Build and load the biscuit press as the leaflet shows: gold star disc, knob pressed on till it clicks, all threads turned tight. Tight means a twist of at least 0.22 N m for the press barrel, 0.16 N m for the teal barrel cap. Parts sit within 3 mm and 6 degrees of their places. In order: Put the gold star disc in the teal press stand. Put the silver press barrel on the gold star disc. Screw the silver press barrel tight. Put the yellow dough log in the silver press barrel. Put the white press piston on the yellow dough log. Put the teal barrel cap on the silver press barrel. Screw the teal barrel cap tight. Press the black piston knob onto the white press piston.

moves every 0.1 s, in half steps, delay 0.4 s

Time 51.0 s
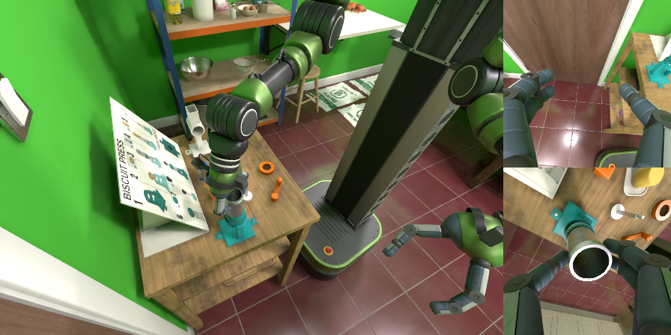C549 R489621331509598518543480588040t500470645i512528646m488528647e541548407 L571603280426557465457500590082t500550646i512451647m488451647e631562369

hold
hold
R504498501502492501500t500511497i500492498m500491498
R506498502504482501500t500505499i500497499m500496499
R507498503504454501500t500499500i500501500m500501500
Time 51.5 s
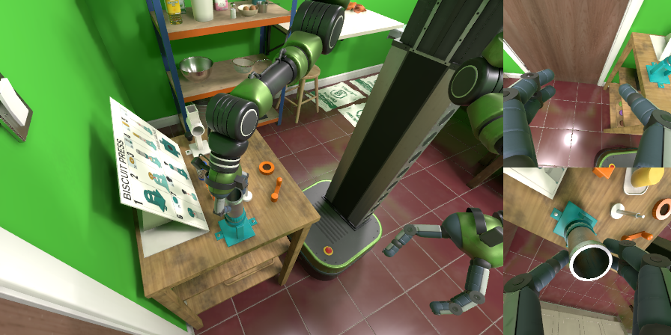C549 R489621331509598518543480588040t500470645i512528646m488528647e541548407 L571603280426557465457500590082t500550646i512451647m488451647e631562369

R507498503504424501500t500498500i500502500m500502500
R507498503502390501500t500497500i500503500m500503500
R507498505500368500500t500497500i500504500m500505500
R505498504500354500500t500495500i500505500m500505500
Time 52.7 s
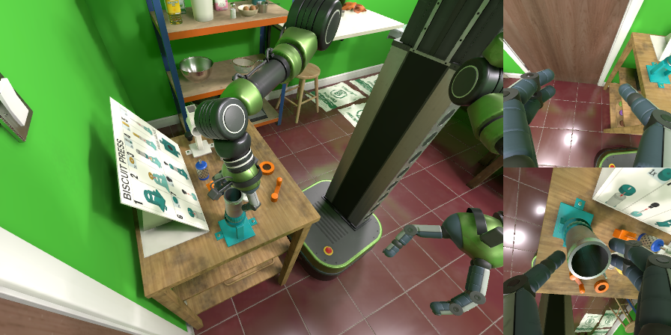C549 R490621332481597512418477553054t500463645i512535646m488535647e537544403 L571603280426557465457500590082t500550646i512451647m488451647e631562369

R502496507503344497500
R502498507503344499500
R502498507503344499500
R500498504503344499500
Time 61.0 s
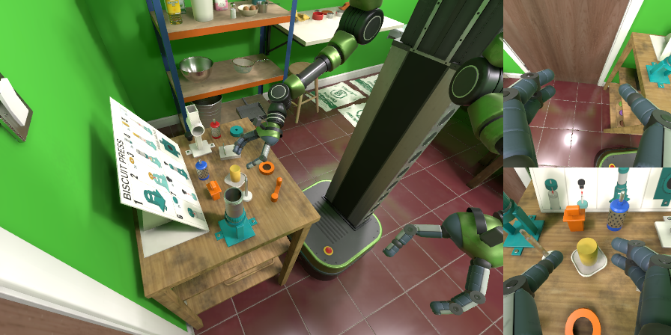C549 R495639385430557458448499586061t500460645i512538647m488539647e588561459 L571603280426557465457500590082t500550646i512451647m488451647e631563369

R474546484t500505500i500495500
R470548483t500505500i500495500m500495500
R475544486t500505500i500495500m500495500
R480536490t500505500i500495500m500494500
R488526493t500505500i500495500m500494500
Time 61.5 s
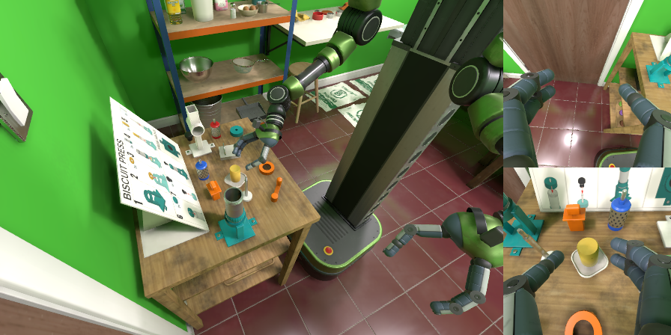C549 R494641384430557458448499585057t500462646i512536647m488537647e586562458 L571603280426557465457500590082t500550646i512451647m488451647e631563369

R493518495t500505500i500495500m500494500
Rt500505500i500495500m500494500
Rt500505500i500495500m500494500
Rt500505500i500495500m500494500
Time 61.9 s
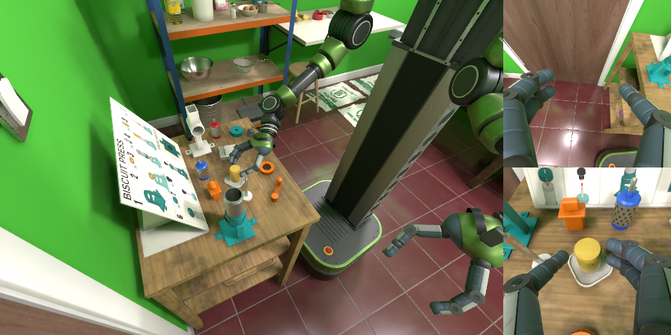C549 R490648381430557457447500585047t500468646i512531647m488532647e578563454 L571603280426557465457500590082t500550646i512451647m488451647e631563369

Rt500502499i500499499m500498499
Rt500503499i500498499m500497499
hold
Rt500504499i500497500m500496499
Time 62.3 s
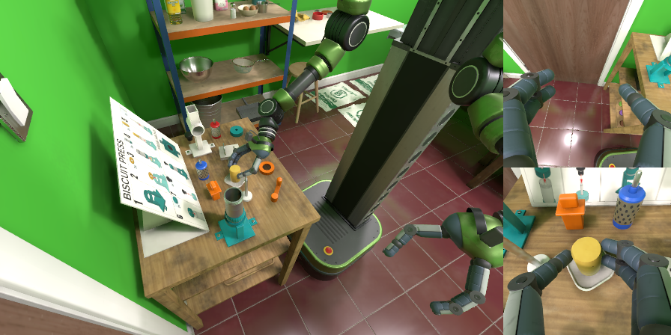C549 R488651380430557457448500585034t500474646i512525647m488525647e576563452 L571603280426557465457500590082t500550646i512451647m488451647e631562369

hold
R501496503
R501478503
R501456498500498500500
R500426487500494500500
R501402475500488500500
R503382458500482500500
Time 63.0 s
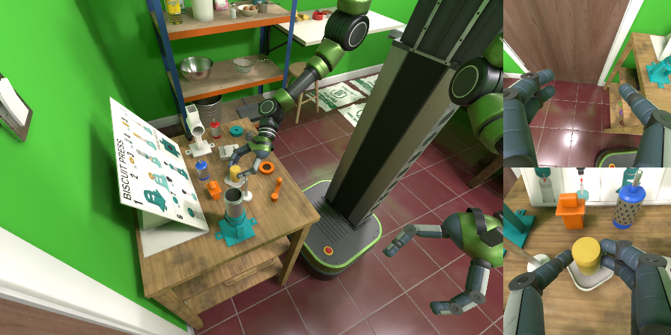C549 R489651380430557457448500585031t500475645i512524647m488524647e576563452 L571603280426557465457500590082t500550646i512451647m488451647e631563369

R503368441500478500500
R503364429500476500500
R503362418498476499500
R502366409498474499500
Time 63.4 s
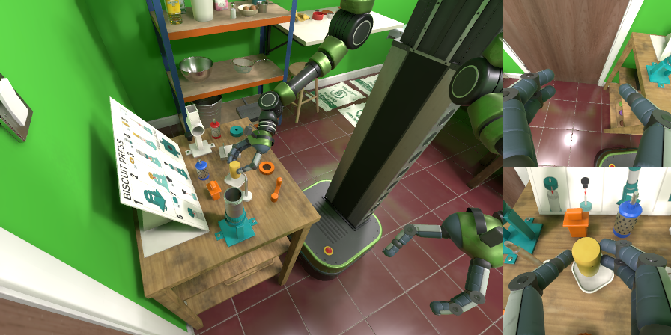C549 R489642379432558455445500584031t500475645i512524647m488523647e580563455 L571603280426557465457500590082t500550646i512451647m488451647e631563369

R504374399500474500500
R506390387500474500500
R506406376500474500500
R506432374498476499500
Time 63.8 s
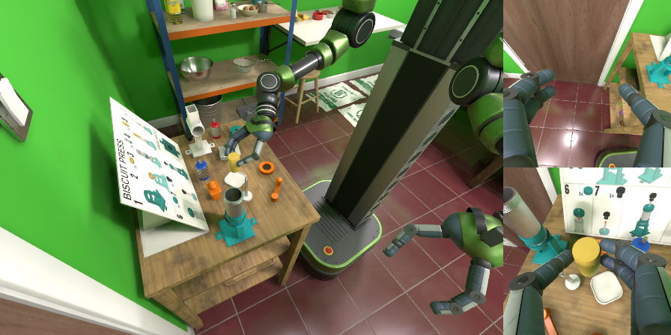C549 R489622368438558447436500577031t500476645i512524647m488523647e581563456 L571603280426557465457500590082t500550646i512451647m488451647e631563369

R506460381498478499500
R506494408498484499500
R505518440499488502500
R505522470
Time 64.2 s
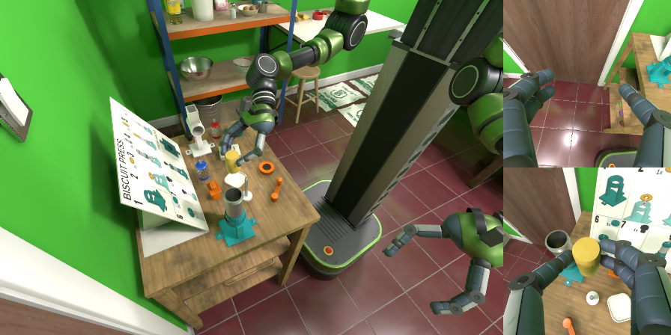C549 R489604351445558439426500567030t500476645i512524647m488523647e573563451 L571603280426557465457500590082t500550646i512451647m488451647e631563369

hold
hold
hold
hold
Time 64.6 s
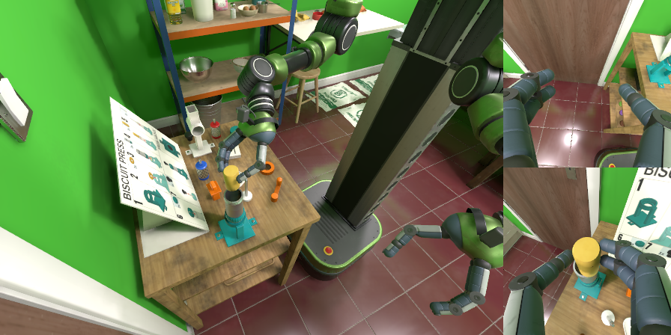C549 R490601335452558434420500559030t500476645i512524647m488523647e564563443 L571603280426557465457500590082t500550646i512451647m488451647e631562369

hold
hold
hold
hold
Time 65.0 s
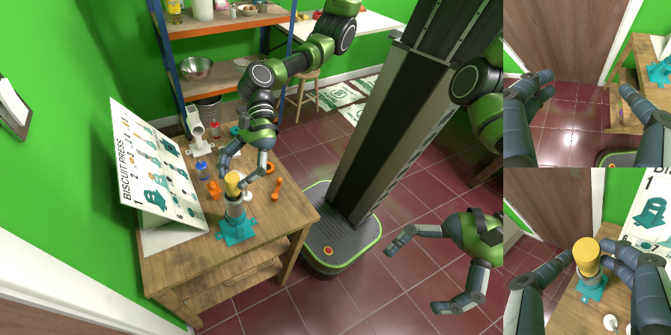C549 R490602333452557433419500558030t500476645i512524647m488523647e563563442 L571603280426557465457500590082t500550646i512451647m488451647e631562369

hold
R500502504
R502504505
R503508503
R503510503
R501516503
R501520503
R501526503
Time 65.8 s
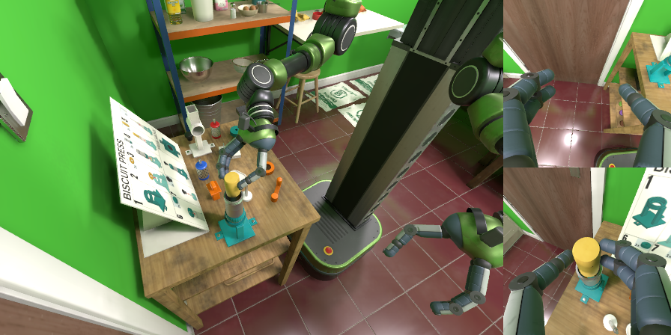C549 R490603333452557433419500558030t500476645i512524647m488523647e563563442 L571603280426557465457500590082t500550646i512451647m488451647e631562369

R502528501
R502526501i500497499
R501522503
hold
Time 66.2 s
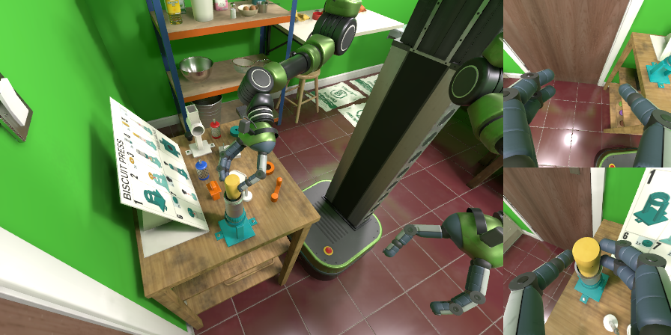C549 R490606333452557433419500558030t500476645i512524647m488523647e563563442 L571603280426557465457500590082t500550646i512451647m488451647e631562369

hold
hold
hold
Rt500502500i500498500
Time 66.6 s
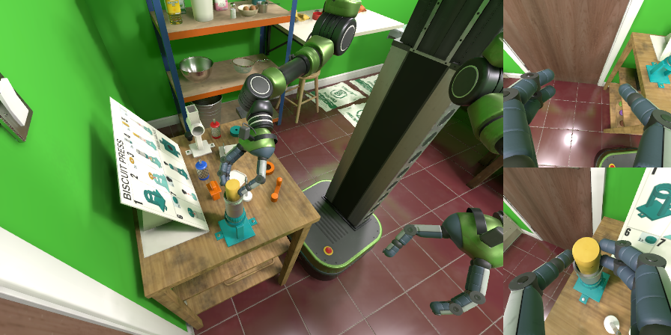C549 R490610333452557433419500558030t500476645i512523646m488523647e563563441 L571603280426557465457500590082t500550646i512451647m488451647e631562369

Rt500501500i500499500m500499500
R503496503t500499500i500501500m500501500
R505492504t500498500i500502500m500503500
R510478512t500497500i500504500m500504500
R517468528497500501500t500496500i500505500m500505500
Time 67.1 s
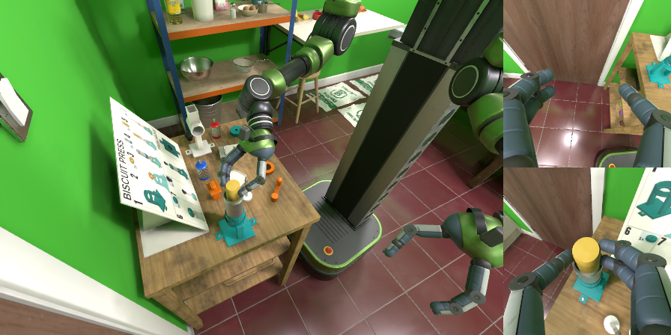C549 R490610333452557433419500558030t500476645i512523646m488523647e563563441 L571603280426557465457500590082t500550646i512451647m488451647e631562369

R532480557489506507500t500495500i500506500m500506500
R546506588479514516500t500496500
R559542610470520523500
R562570619465524530500
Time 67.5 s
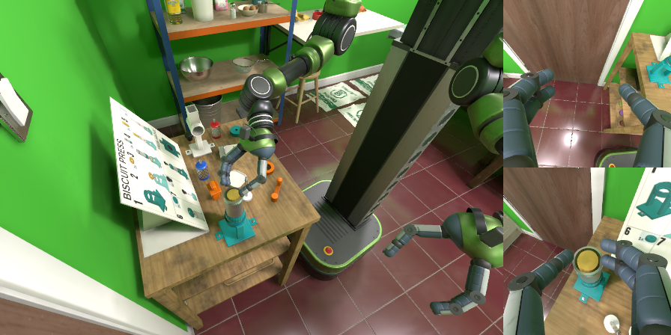C549 R491609334452557433419500558034t500474645i512525647m488525647e563563442 L571603280426557465457500590082t500550646i512451647m488451647e631562369

R559588618465526530500t500499500
R549596608470528529500
R537594595474526529500
R528586579479522526500
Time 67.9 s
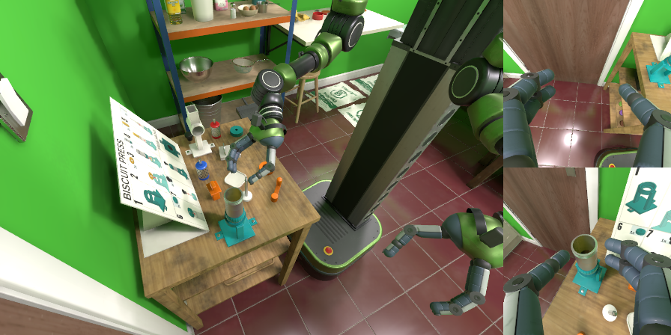C549 R497609344446549431422501562045t500469645i512531647m488531647e574563452 L571603280426557465457500590082t500550646i512451647m488451647e631562369

R512576554483518522500
R500562530488512515500
R493540512492508510500
R494520504
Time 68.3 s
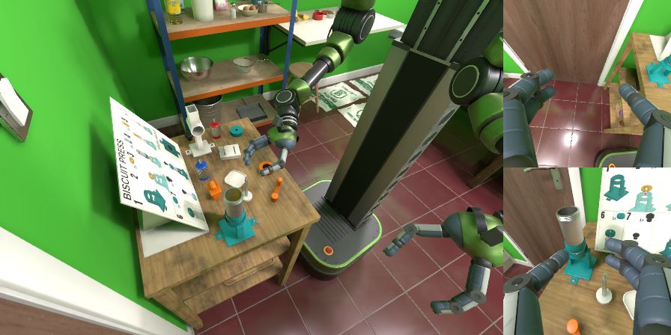C549 R505622361431527432430501572046t500468645i512531647m488531647e583562462 L571603280426557465457500590082t500550646i512451647m488451647e631563369

R497506501499502502500
hold
hold
hold
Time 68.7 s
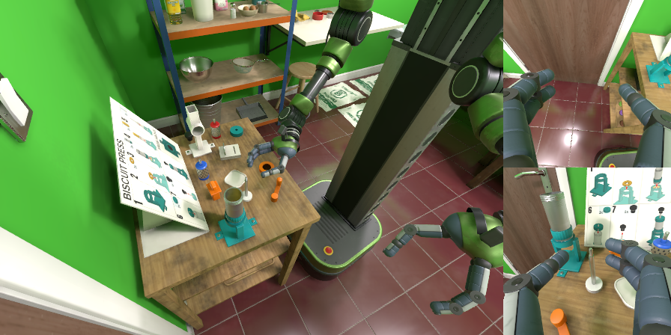C549 R506633367424515436436501577046t500468645i512531647m488531647e580563458 L571603280426557465457500590082t500550646i512451647m488451647e631563369

R491516495t500505500i500495500m500495500
R480532486
R470544478t500505500i500495500m500494500
R469548475t500505500i500495500m500494500
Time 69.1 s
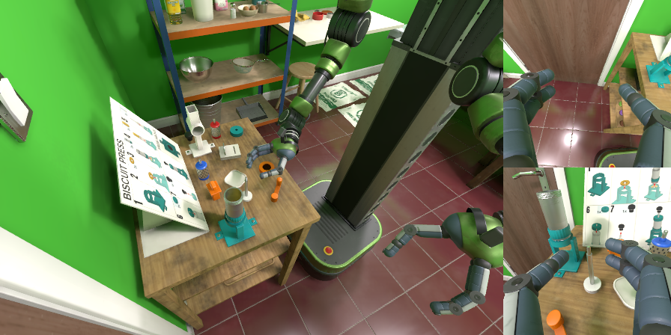C549 R505633367424514437436500577046t500468645i512531647m488531647e579563457 L571603280426557465457500590082t500550646i512451647m488451647e631563369

R472542477t500505500i500495500m500494500
R477534481t500505500i500495500m500494500
R483522487t500505500i500495500m500494500
R489514494t500505500i500495500m500494500
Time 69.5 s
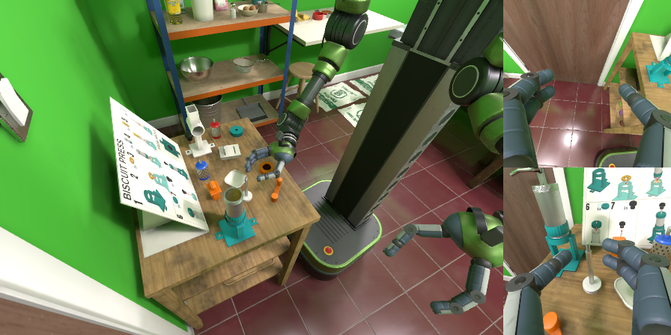C549 R503637366424514437436500577037t500473645i512527647m488526647e574563453 L571603280426557465457500590082t500550646i512451647m488451647e631563369

R494508498501502503500t500505500i500495500m500494500
Rt500505500i500495500m500494500
Rt500505500i500495500m500494500
R502500501500500500500t500505500i500495500m500494500
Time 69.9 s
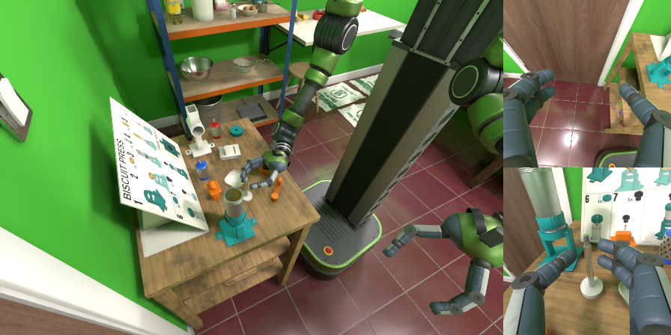C549 R499643362424514437436500577024t500479645i512521647m488519647e564563443 L571603280426557465457500590082t500550646i512451647m488451647e631563369

Rt500505500i500495500m500494500
Rt500501500i500495500m500499499
Rt500499500i500495500
Rt500502499i500499499m500496498
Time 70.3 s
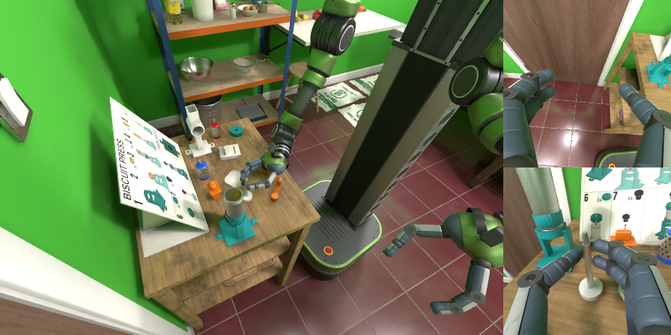C549 R498644362423514438437499578012t500485645i512515647m488513647e562563441 L571603280426557465457500590082t500550646i512451647m488451647e631562369

Rt500508497i500497498m500493498
Rt500513495i500494497m500490497
R501496503t500515494i500491496m500488496
R501482503i500490496
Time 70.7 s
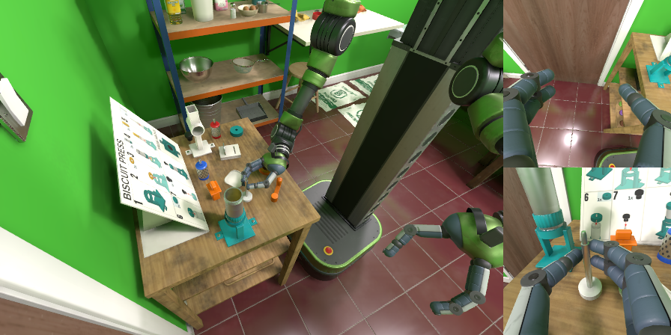C549 R498645362423514437437499578008t500486646i512510647m488511647e562563441 L571603280426557465457500590082t500550646i512451647m488451647e631562369

R502462501t500513494
R501428498500496500500m500488495
R500396494500492500500
R495364485502486501500
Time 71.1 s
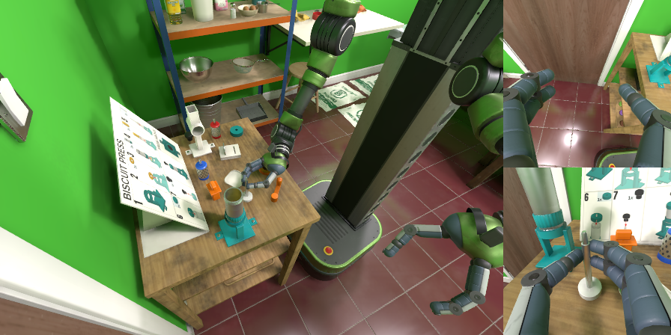C549 R498645362423514437437500577005t500488645i512510646m488510647e562563441 L571603280426557465457500590082t500550646i512451647m488451647e631563369

R491344473502482501500
R486334458502480501500
R482332446502480501500
R478340432501480503500
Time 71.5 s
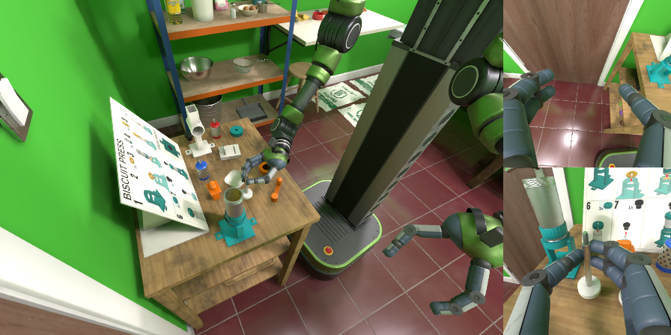C549 R498636361425515436435500576004t500489645i512510646m488510647e571563449 L571603280426557465457500590082t500550646i512451647m488451647e631563369

R475352418501480503500
R474384403502482501500
R472422398502484501500
R479474413502486501500
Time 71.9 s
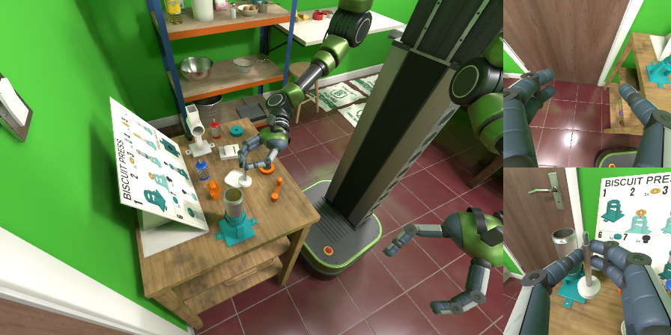C549 R497612355431516429428499569004t500489645i512510646m488510647e579563457 L571603280426557465457500590082t500550646i512451647m488451647e631563369

R484510441
R492524469500494500500
hold
hold
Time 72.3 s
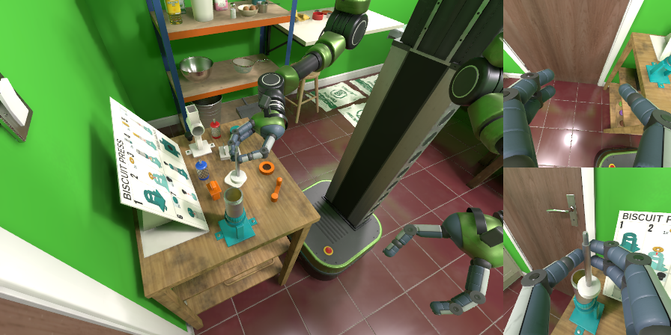C549 R493593341439516423421498562004t500489645i512510646m488510647e574563452 L571603280426557465457500590082t500550646i512451647m488451647e631563369

hold
hold
hold
hold
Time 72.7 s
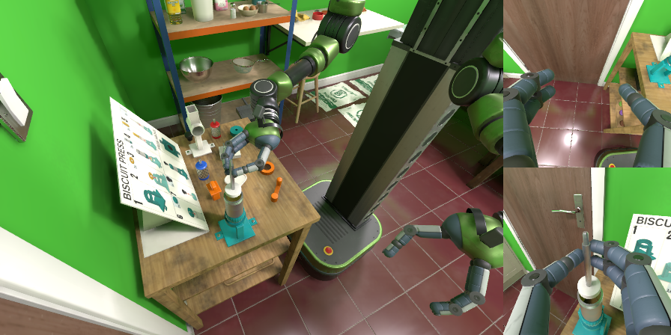C549 R490594333442516420419497558004t500489645i512510646m488510647e568563447 L571603280426557465457500590082t500550646i512451647m488451647e631562369

R500502500503500499500
R500506500504500500500
R500510500507500498500
R500514500
R500514500
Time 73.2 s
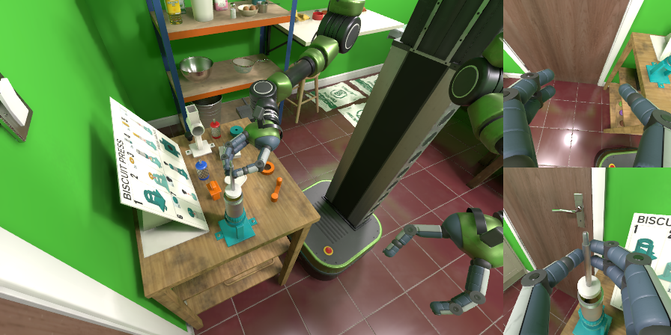C549 R490595333442516420419497558004t500489645i512510646m488510647e568563447 L571603280426557465457500590082t500550646i512451647m488451647e631562369

R502514501
R502514501
R501514503
R501514503
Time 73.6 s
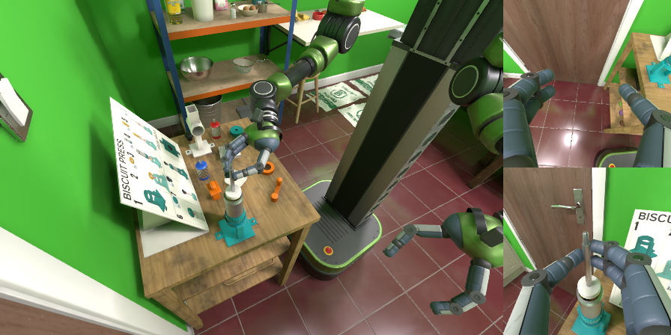C549 R490597333442519421419496558004t500489645i512510646m488510647e567563446 L571603280426557465457500590082t500550646i512451647m488451647e631562369

R501514503
R501516503
R501516503t500512495
R501514503
